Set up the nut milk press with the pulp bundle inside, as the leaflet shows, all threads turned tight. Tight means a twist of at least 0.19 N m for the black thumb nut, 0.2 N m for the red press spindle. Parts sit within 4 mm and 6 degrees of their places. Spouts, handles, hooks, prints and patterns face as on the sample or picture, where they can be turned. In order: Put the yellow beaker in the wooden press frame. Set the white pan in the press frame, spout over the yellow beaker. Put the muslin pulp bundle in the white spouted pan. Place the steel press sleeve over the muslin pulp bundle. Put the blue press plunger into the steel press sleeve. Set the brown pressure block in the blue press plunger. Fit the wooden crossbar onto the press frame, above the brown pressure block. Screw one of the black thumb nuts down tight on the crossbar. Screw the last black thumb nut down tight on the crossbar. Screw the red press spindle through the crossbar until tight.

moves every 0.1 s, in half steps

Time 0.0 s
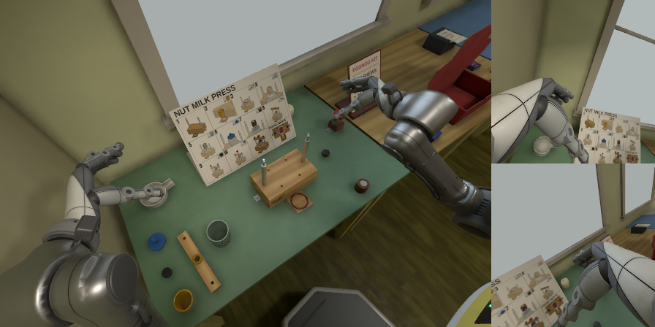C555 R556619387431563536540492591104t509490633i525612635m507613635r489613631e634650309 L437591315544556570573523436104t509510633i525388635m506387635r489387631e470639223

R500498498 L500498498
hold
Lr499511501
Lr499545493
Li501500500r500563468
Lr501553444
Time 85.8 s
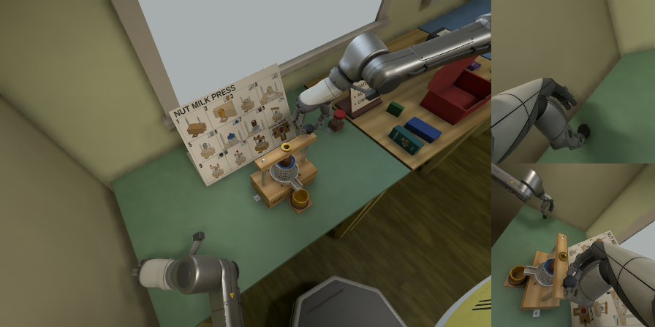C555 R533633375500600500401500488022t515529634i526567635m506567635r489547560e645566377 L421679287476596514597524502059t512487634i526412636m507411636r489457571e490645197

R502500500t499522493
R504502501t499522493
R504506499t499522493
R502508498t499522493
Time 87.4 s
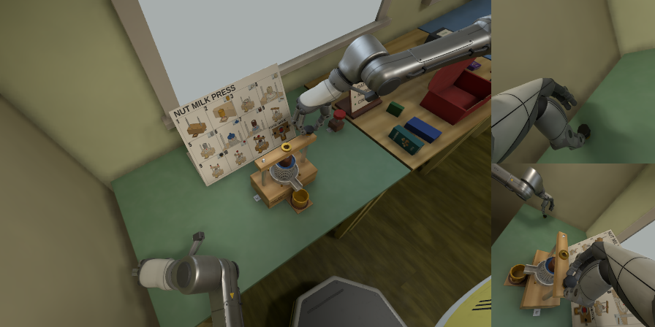C555 R534635375500600500401500488021t515529634i526567635m507567635r489547560e645568377 L421679287476596514597524502059t512487634i526412636m507411636r489457571e490645197

R501492496502500500500t498522493
R501496496t498522493
R503504497t498522493
R503510497t498522493
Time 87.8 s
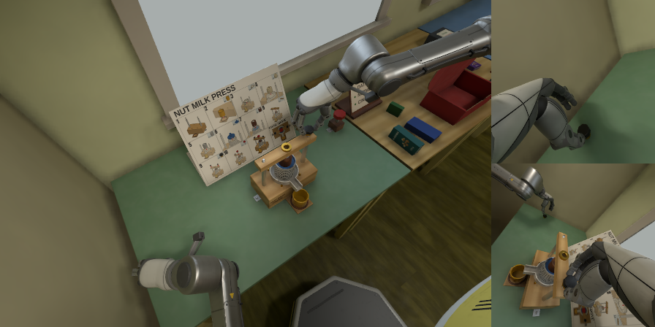C555 R534635375500600501401500488021t515529634i526567635m507567635r489547560e645568377 L421679287476596514597524502059t512487634i526412636m507411636r489457571e490645197

R502510498t498522493
R502510498t498522493
Rt498522493
R500494500t498522493
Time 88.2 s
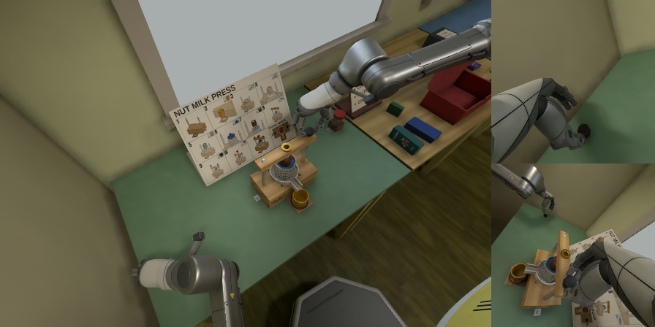C555 R534636375500600501401500488022t515529634i526567635m507566635r489547560e645569377 L422679287476596514597524502059t512487634i526412636m507411636r489457571e490645197

Rt498522493
Rt498522493
Rt498522493
Rt498522493
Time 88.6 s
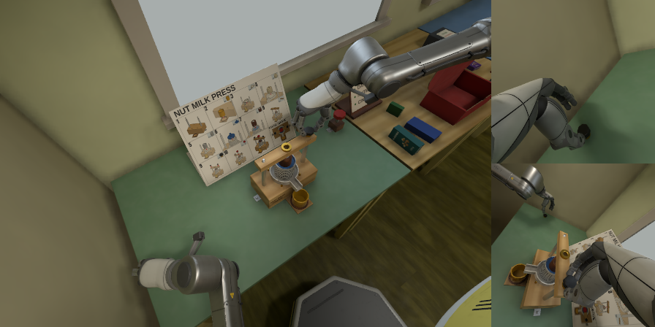C555 R534636375500600501401500488022t515529634i526567635m507567635r489547560e645568377 L421679287476596514597524502059t512487634i526412636m507411636r489457571e490645197

Rt497522493
R500496498502508500500t497522493
R500496498502524500500t497522493
R502498498500536500500t497522493
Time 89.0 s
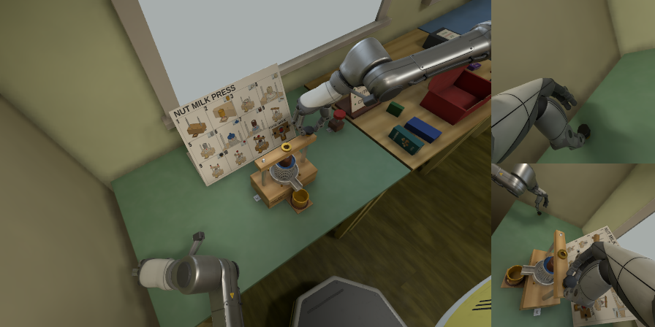C555 R534635375500600501400500499021t515529634i526567635m507567635r489547560e646570377 L421679287476596514597524502059t512487634i526412636m507411636r489457571e490645197

R502500498500540500500t497522493
R502500498500540502500t497522493
R502500498502540502500t497522493
R502500498502540500500t497522493i499490497
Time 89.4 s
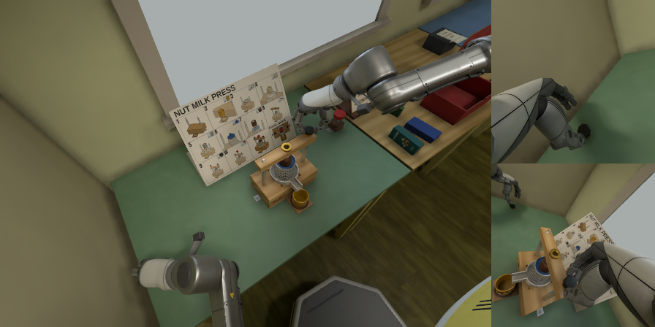C555 R534635375500600501404499528021t515529634i526567635m507567635r489547560e647577375 L421679287476596514597524502059t512487634i526412636m507411636r489457571e490645197

R502500498500540500500t497522493
R500498498500540500500t497522493
R500500498500540500500t497522493
R500500498502532500500t497522493
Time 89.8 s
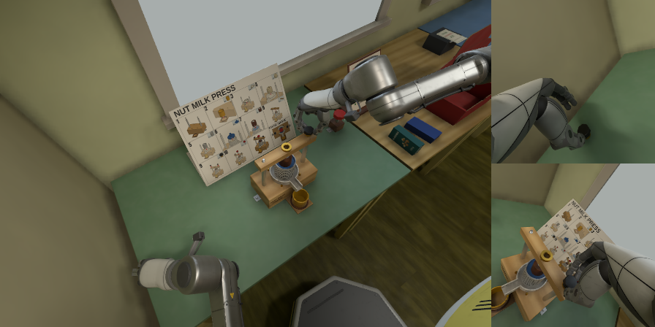C555 R534635375500600501416499554021t515529634i527567635m507567635r489547560e644584374 L421679287476596514597524502059t512487634i526412636m507411636r489457571e490645197

R502500498t497522493
Rt497522493
Rt497522493
Rt497522493
R495500503t498511497i499495498m500495498
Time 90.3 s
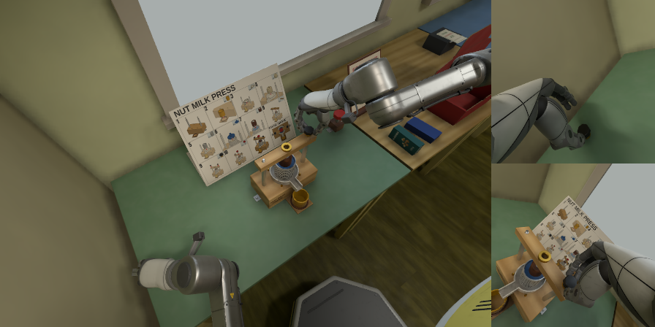C555 R534635375500600501418499557021t515529634i527567635m507567635r489547560e643585374 L421679287476596514597524502059t512487634i526412636m507411636r489457571e490645197

R484500509t500501500i500499500m500499500
R476500505500498500500t500501500i500501500m500501500
R476500497500496500500t500502499i500503500m500502500
R477504491500492500500t500501499i500503500m500503500e479498502
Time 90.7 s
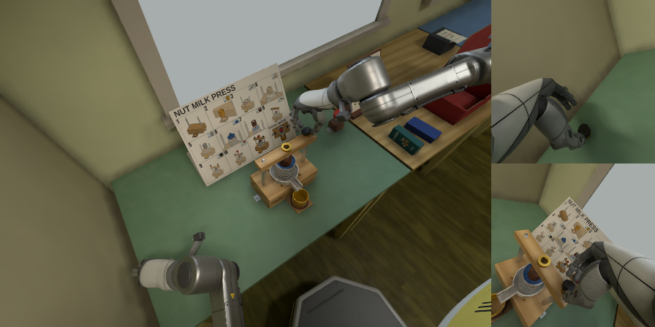C555 R530635375500600501417500556027t514524634i527567635m507567635r489547560e640585374 L422679286476596514597524502059t512487634i526412636m507411636r489457571e490645198

R477504491500492500500e481496502
R480502496500492500500t500498500i500505500m500506500
R484498501500492502500t499494500i500510500m500510500r500498505
R487496505502490502500t499493500i499511500m500511500
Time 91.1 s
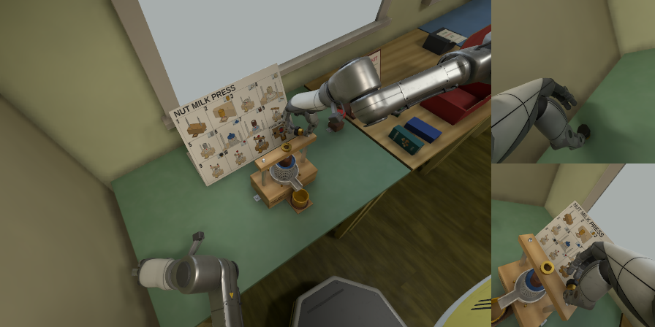C555 R525636375501600501414500551033t514524633i527573635m507574635r489546561e636584375 L421679287476596514597524502059t512487634i526412636m507411636r489457571e490645197

R488496510502490502500t499496501r500499506
R493498515500492500500r500499506
R498498520500492500500
R505498517500492500500r500499504
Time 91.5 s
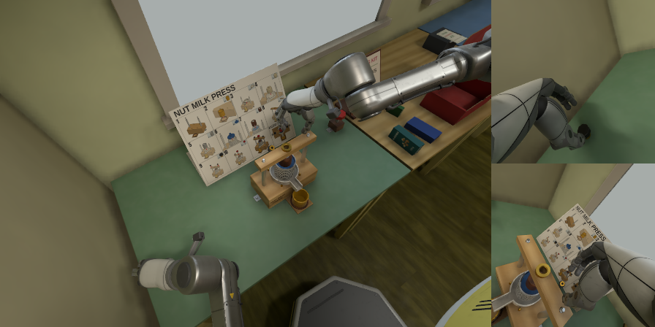C555 R523636378500600501411500545045t514520634i526581635m507581635r489544569e635582375 L421679287476596514597524502059t512487634i526412636m507411636r489457571e490645197

R511498515500492502500
R518498510500492502500
R523498507500492500500
R522500501500492500500
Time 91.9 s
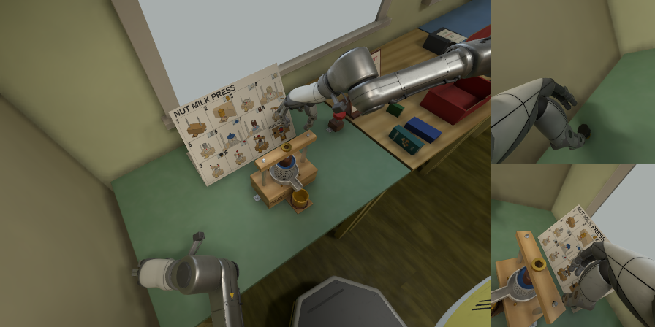C555 R526635381500600501408500540045t514520634i526581635m507581635r489544571e638580375 L421679287476596514597524502059t512487634i526412636m507411636r489457571e490645197

R522500494500492500500
R521500488500492500500
R518498483500490500500
R513498478500490500500
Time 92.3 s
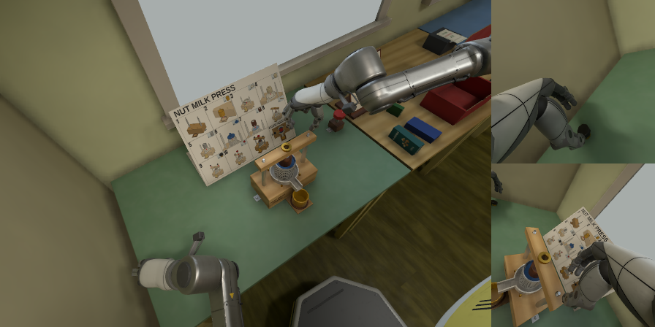C555 R529636379500600501406499534045t514520634i526581635m507581635r489544571e642580375 L421679287476596514597524502059t512487634i526412636m507411636r489457571e490645197

R507498477500492500500
R499498475500492500500
R492498478500492500500
R488498479498492500500
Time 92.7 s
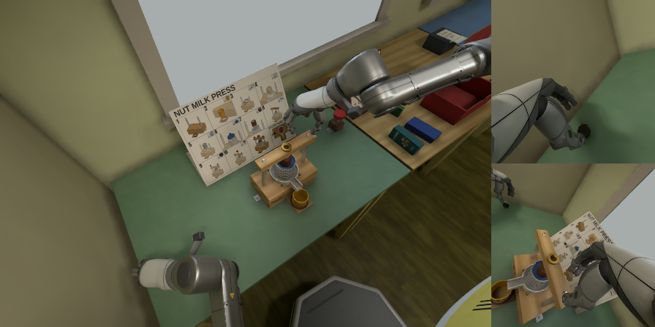C555 R529636374500600501404499528045t514520634i526581635m507581635r489544571e642580375 L421679287476596514597524502059t512487634i526412636m507411636r489457571e490645197

R485500485498492500500
R484500490500492500500
R482498496500492500500
R481498502500492500500e481488504
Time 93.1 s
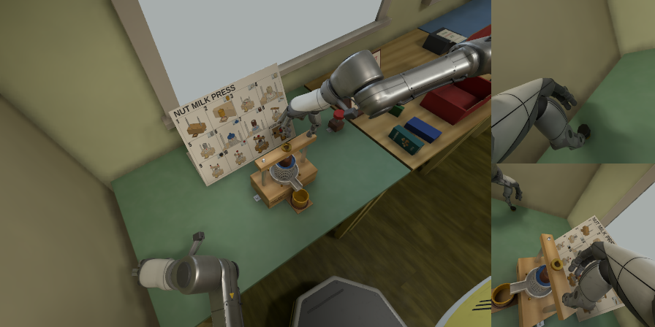C555 R525636372500600500403500522045t514520634i526581635m507581635r489544571e639579376 L421679287476596514597524502059t512487634i526412636m507411636r489457571e490645197

R484498509500492500500e483484505
R489498514500492500500
R495496515500490502500
R503498517502490502500
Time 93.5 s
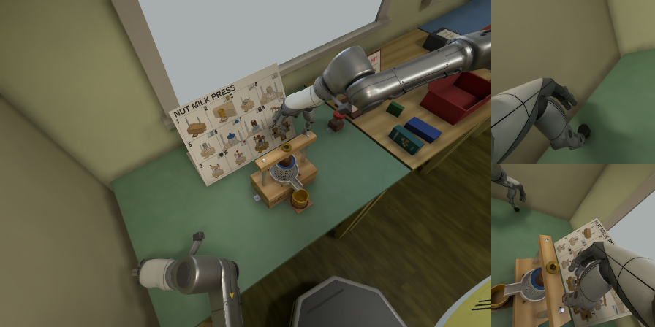C555 R522636375500600500401500516045t514520634i526581635m507581635r489544571e636576376 L421679287476596514597524502059t512487634i526412636m507411636r489457571e490645197

R511498517502492500500
R516498514500492500500
R518498510500492500500
R522500505500492500500
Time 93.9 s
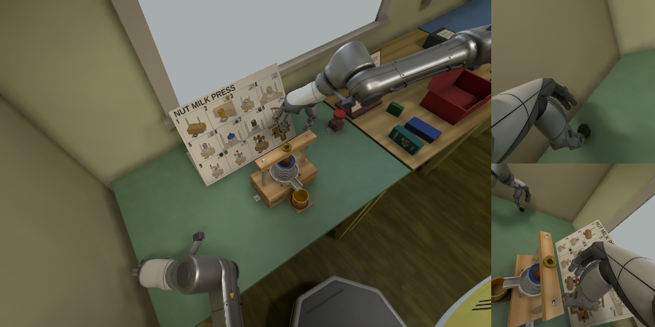C555 R525636378500600501400500510045t514520634i526581635m507581635r489544571e638574377 L421679287476596514597524502059t512487634i526412636m507411636r489457571e490645197

R523498499500492500500
R522498492500492500500
R521498486500492500500
R516500481500492500500
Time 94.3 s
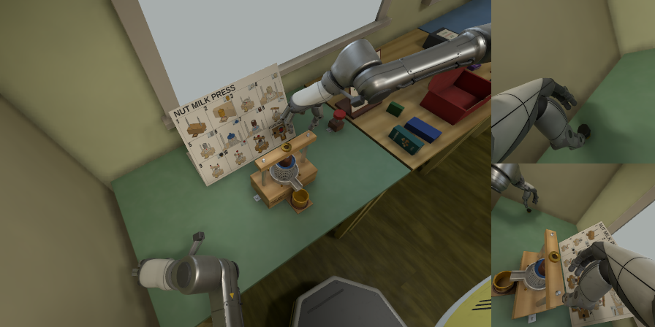C555 R529636377500600501400500504045t514520634i526581635m507581635r489544571e642573377 L421679287476596514597524502059t512487634i526412636m507411636r489457571e490645197

R511500478500492500500
R505498477498492500500
R499498475498492500500
R492498478500490500500
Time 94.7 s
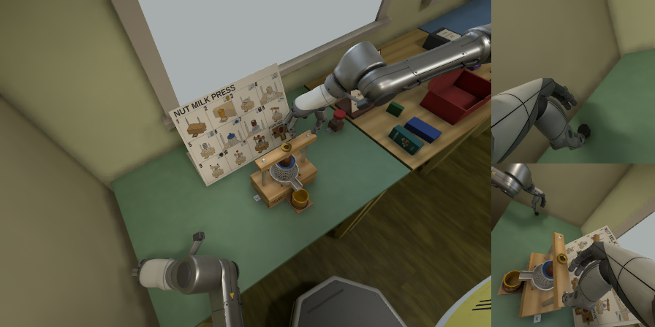C555 R530636373500600500400500498045t514520634i526581635m507581635r489544571e642572377 L421679287476596514597524502059t512487634i526412636m507411636r489457571e490645197

R488498481500490500500
R488498487500494500500
hold
hold
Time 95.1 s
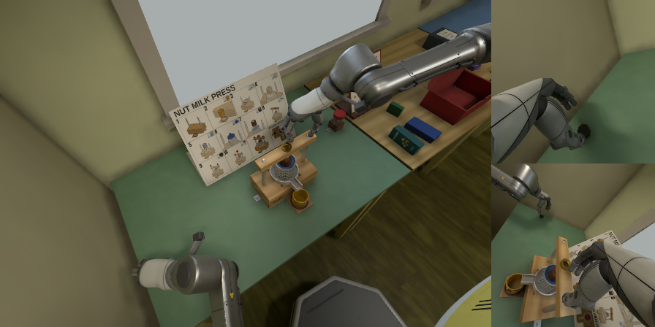C555 R527636370500600501400500493045t514520634i526581635m507581635r489544571e640572377 L421679287476596514597524502059t512487634i526412636m507411636r489457571e490645197

hold
R500498498
R497498497
R492498498
R490498500
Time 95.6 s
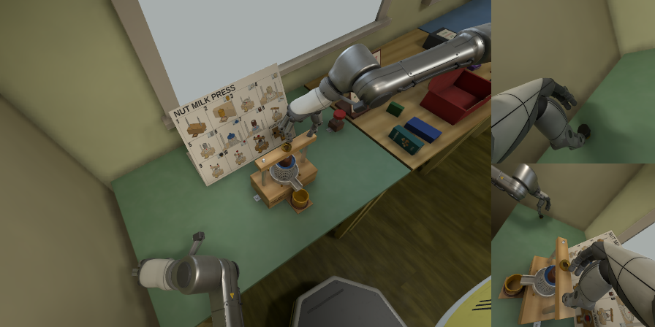C555 R526636370500600500400500493045t514520634i526581635m507581635r489544571e639572377 L421679287476596514597524502059t512487634i526412636m507411636r489457571e490645197

R491498502
R493498505
R493498505
R495500505
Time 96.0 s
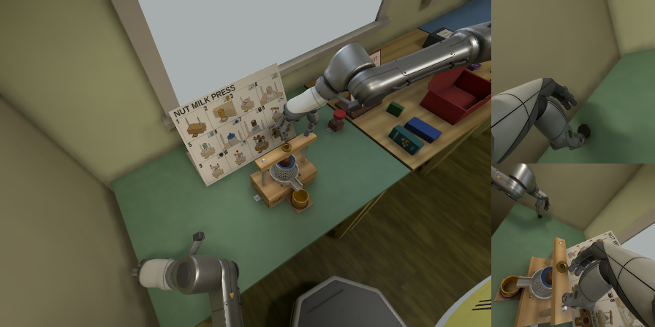C555 R524636371500600500400500493045t514520634i526581635m507581635r489544571e636572377 L421679287476596514597524502059t512487634i526412636m507411636r489457571e490645197

R496500507
R498498510
R500498510
R502498511
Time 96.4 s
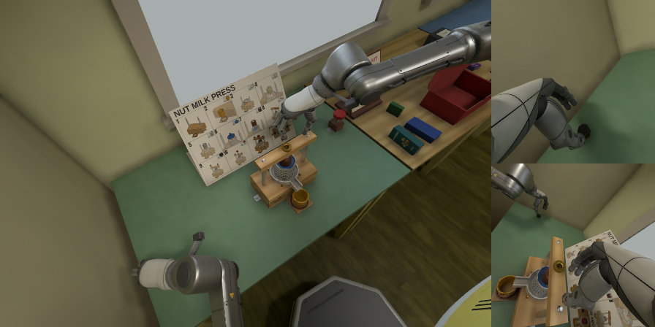C555 R523636373500600500400500493045t514520634i526581635m507581635r489544571e635572377 L421679287476596514597524502059t512487634i526412636m507411636r489457571e490645197

R504498511
R506498509
R509498508
R509498508
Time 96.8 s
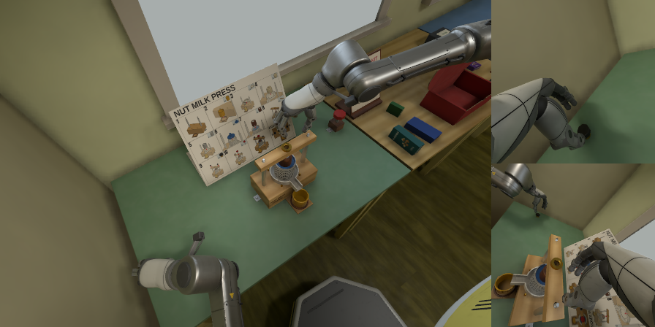C555 R523636375500600500400500493045t514520634i526581635m507581635r489544571e636572377 L421679287476596514597524502059t512487634i526412636m507411636r489457571e490645197

R509498508
R511498506
R514498503
R514498501e504494501
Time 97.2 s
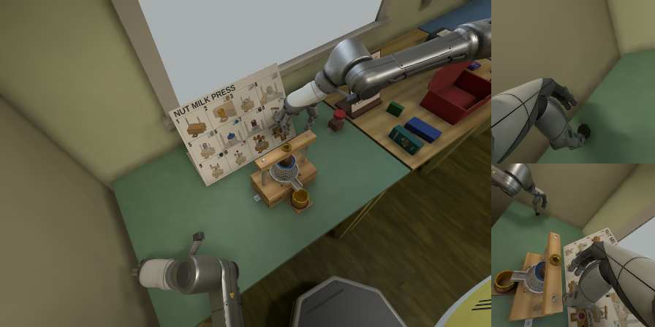C555 R525636377500600500400500493045t514520634i526581635m507581635r489544571e637571377 L421679287476596514597524502059t512487634i526412636m507411636r489457571e490645197

R514498501e504494501
R513498499e504494501
R513500497
R511498496
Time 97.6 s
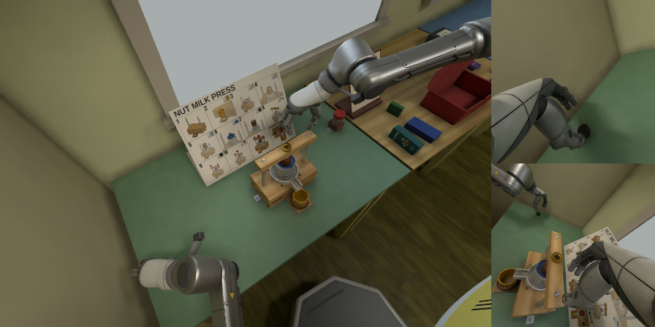C555 R527636377500600501400500493045t514520634i526581635m507581635r489544571e640570377 L421679287476596514597524502059t512487634i526412636m507411636r489457571e490645197

hold
hold
R504500501t500501500i500501501
R512502513t501505500i500497501m500497501
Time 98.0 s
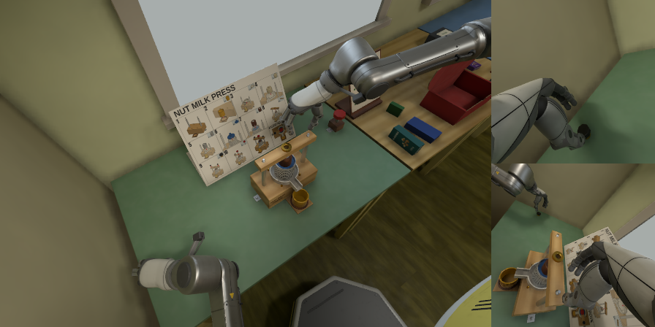C555 R528636377500600500400500493045t514521634i526581636m507581635r489544571e640570377 L421679287476596514597524502059t512487634i526412636m507411636r489457571e490645197

R522504521t501506500i500495500m500496500
R527502508t501505500i500494500m500495500
R525500487t501505500i500494500m500494500
R518498473t501504500i500495500m500495500
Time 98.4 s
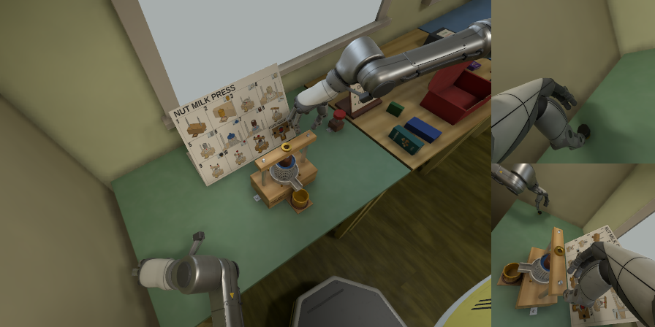C555 R533637378500600501400500493031t515527634i526574636m507574635r489544571e644570377 L421679287476596514597524502059t512487634i526412636m507411636r489457571e490645197

R514498470498500500500t501504500i500494500m500495500
R508500479t501505500i500494500m500495500
Ri500494500m500495500
Rt501504500i500494500m500495500
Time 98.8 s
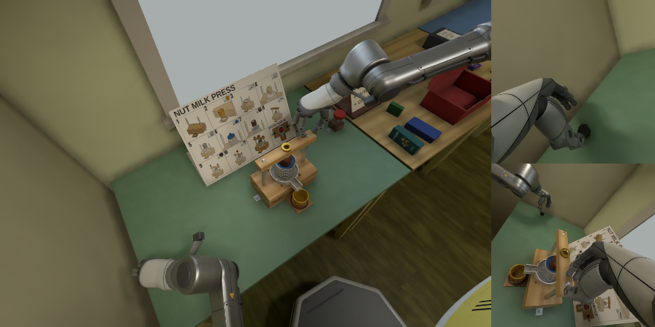C555 R534637375500600500400500493019t516532634i526567636m507568635r489544571e646570376 L421679287476596514597524502059t512487634i526412636m507411636r489457571e490645197

Rt501505500i500494500m500495500
Rt501505500i500494500m500495500
R500498498500502500500t501505500i500493500m500495500
R500498498502516500500t501505500i500493500m500495500
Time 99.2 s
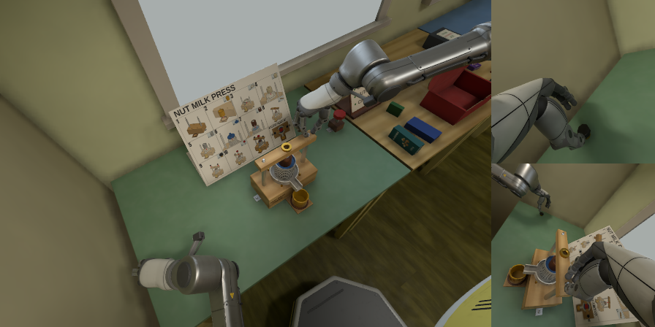C555 R534637375500600500400500495006t516538634i526559636m507562636r489544571e646570376 L421679287476596514597524502059t512487634i526412636m507411636r489457571e490645197

R502498498502530500500t501505500i500495499m500495500
R503498497500538500500t501505500m500494500
R503498497500540500500t501505500
R502500498500540500500t500501500i500499500m500499500
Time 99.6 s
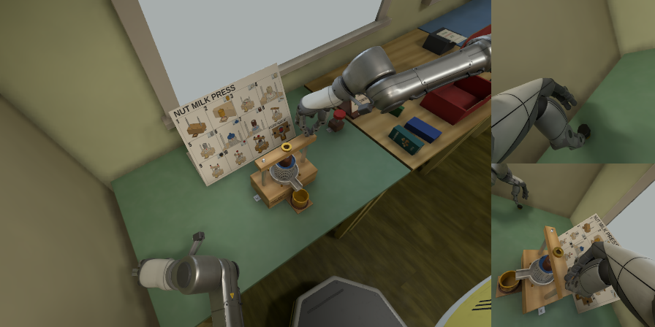C555 R534637375500600500402500522000t517544635i526556635m507556636r489544571e647576375 L421679287476596514597524502059t512487634i526412636m507411636r489457571e490645197

R502498498500540502500t501511496i498494498m499495497r500500499
R502500498502540500500t503525489i496487495m499488493r500500497
R501500496502540500500t503529486i496485493m499486492
R500498498500538500500t502519491i497489495m499493496r500500497
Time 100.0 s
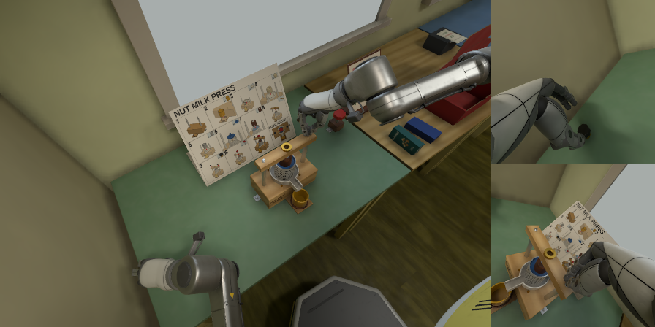C555 R534637375499600500413500550000t519551632i529553635m505548631r489544569e646584374 L421679287476596514597524502059t512487634i526412636m507411636r489457571e490645197

R502498498500538500500t502509496i497494497m500498499r500500497
R502498498500540500500t499495501i496500500m501507504r500500497
R500498498502540500500t499495501r500500497e470516498
R502500498502538498500m500506503r500501497
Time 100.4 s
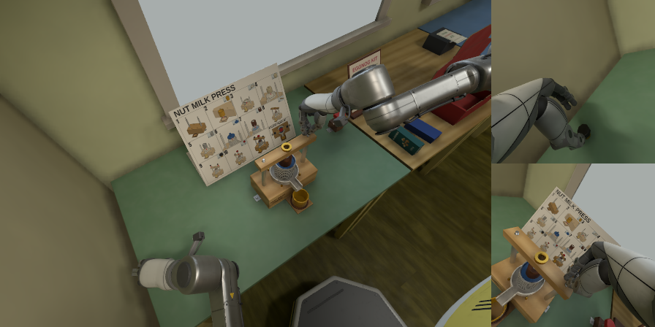C555 R534637375499600500431499572000t519549632i527557636m506549632r489544565e641588373 L421679287476596514597524502059t512487634i526412636m507411636r489457571e490645197

R502498498500538498500t499496501i499497499
R502500498500540500500r500501500
R500498498500540500500
R503500497500540498500i499498500r500500501
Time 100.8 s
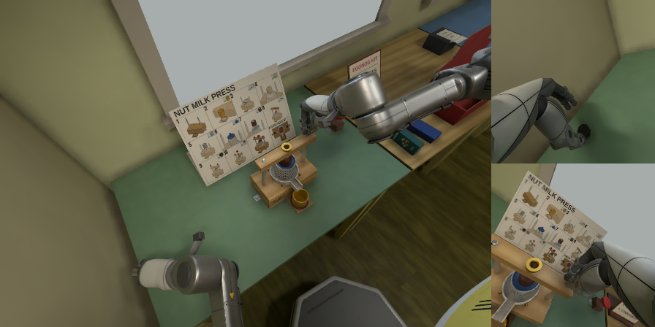C555 R534637375499600500454500589000t518549632i527557636m506549632r489545564e635592372 L421679287476596514597524502059t512487634i526412636m507411636r489457571e490645197

R502498498500536498500
R502500498500522498500r500500501
R502498498t499496500r500500501
R502498498502502500500i500498499
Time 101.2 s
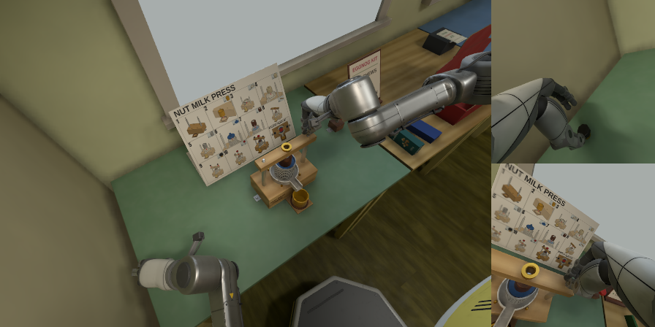C555 R534637375500600500467500594000t518548632i527556636m506549632r489545565e630595371 L421679287476596514597524502059t512487634i526412636m507411636r489457571e490645197

Rm500506503
hold
Rt500499500i501505501
Rt499494501i503511503m500507501r500499501
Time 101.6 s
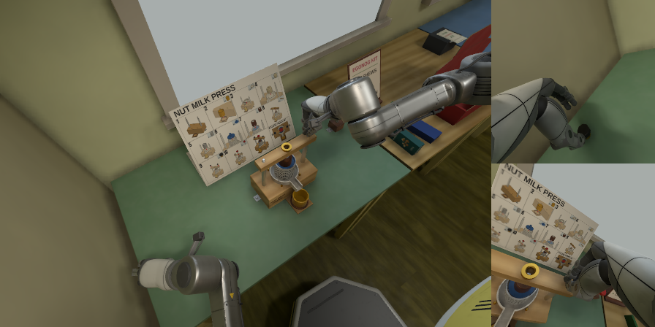C555 R534637375500600500468500595000t518543632i526554636m506555635r489545565e629595371 L421679287476596514597524502059t512487634i526412636m507411636r489457571e490645197

R504496499t497483501i503520502m501518501r500499504
Rt496476501i501526501m501524501r500499505
Rm500519500r500499505
Ri498511498
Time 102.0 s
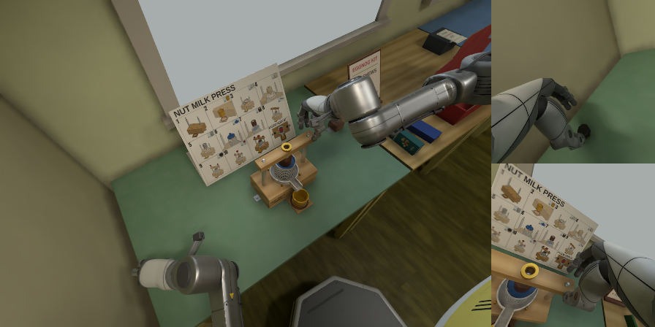C555 R534637375500600500467500595043t514521633i528580637m506579636r489543571e630595371 L421679287476596514597524502059t512487634i526412636m507411636r489457571e490645197

Rt500497500r500500501
Rm500501500
Ri499500500
Rt500501501m501500500
hold
R502498500
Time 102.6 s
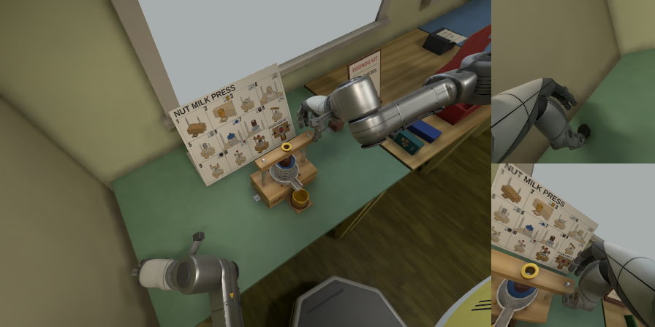C555 R534637375500600500467500595046t513519634i526581636m507581635r489543571e630595371 L421679287476596514597524502059t512487634i526412636m507411636r489457571e490645197

R499498504t500501500
R499498506
R498498508
R498498510e497490503
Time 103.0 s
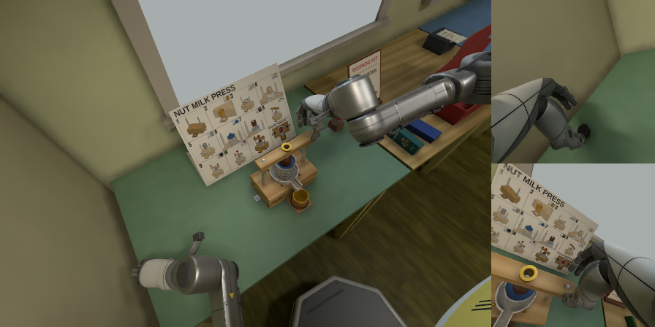C555 R533637376500600500467500595045t514520634i526581636m507581635r489543571e629595371 L421679287476596514597524502059t512487634i526412636m507411636r489457571e490645197

R498498510
R498498510500498500500
R495498503500492500500
R494498499500484500500
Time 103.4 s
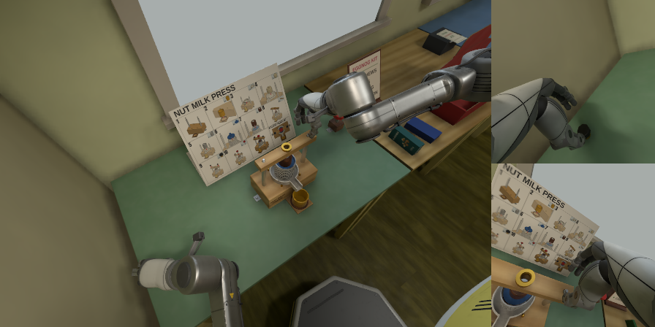C555 R532637378500600500465500594045t514520634i526581636m507581635r489543571e629593372 L421679287476596514597524502059t512487634i526412636m507411636r489457571e490645197

R493500494500480500500
R493498494500480500500
R491498496500480500500
R491498496500480502500
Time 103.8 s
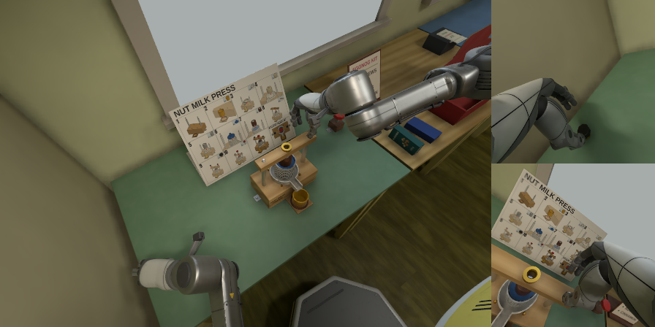C555 R530637377501600500452500588045t514520634i526581636m507581635r489543571e630592372 L421679287476596514597524502059t512487634i526412636m507411636r489457571e490645197

R491498496500480502500
R493498496500478502500
R492498498500476500500
R492498498500476500500
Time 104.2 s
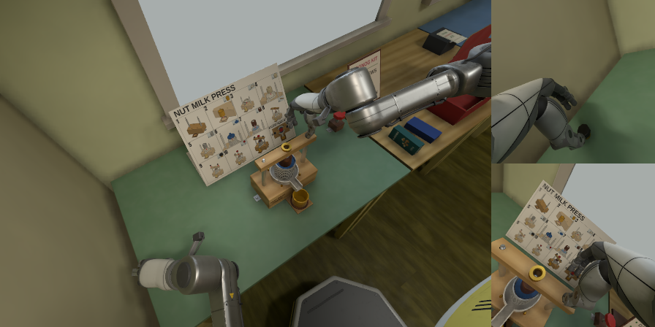C555 R527637377500600500438500579045t514520634i526581636m507581635r489543571e632590373 L421679287476596514597524502059t512487634i526412636m507411636r489457571e490645197

R490498498500476502500e507484506
R490498498500474502500
R492498500500470500500
R492498500500468500500
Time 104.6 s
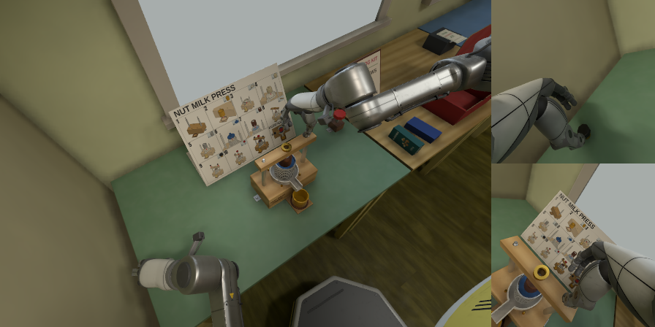C555 R525637377500600500424500565045t514520634i526581636m507581635r489543571e633587374 L421679287476596514597524502059t512487634i526412636m507411636r489457571e490645197

R494498501500466502500
R496498501500466502500
R498498502500466500500
R500498502500466500500
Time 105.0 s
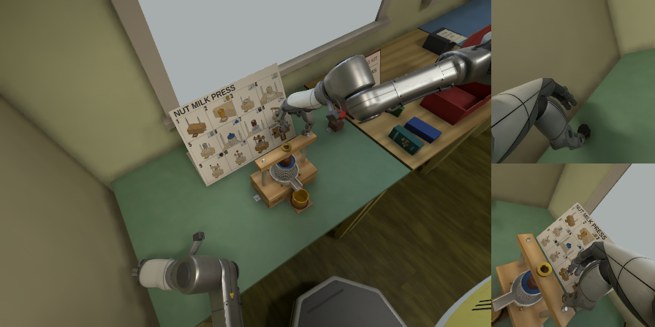C555 R523637377500600501410500544045t514520634i526581636m507581635r489543571e635583375 L421679287476596514597524502059t512487634i526412636m507411636r489457571e490645197

R502498502498466502500
R504498501498468502500
R506498501500468500500
R508498500500468500500
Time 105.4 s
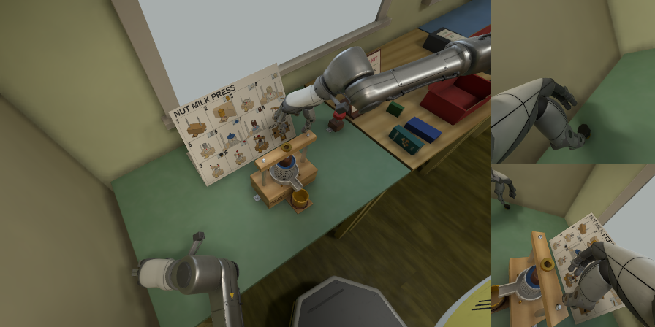C555 R523637378500600500402500521045t514520634i526581636m507581635r489543571e637578376 L421679287476596514597524502059t512487634i526412636m507411636r489457571e490645197

R506498499500476500500
hold
hold
hold
